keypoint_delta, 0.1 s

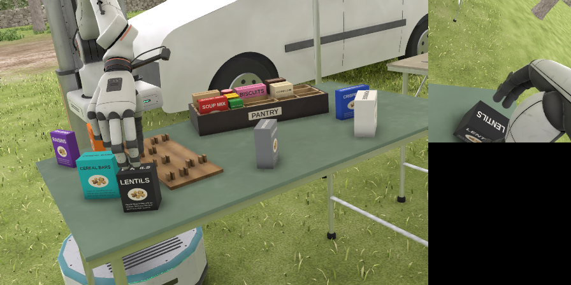R -229 356 951, 1 100 1, -4 1 -100, 71, tips 21 20 177, 34 112 178, 9 113 178, -14 57 94, -31 55 84. Base. Camera 491, -4 34 94, 99 12 0

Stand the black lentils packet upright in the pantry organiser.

R497505496500501501497499492t500499500i500500500m500500500r500500500l500500499 B500500500
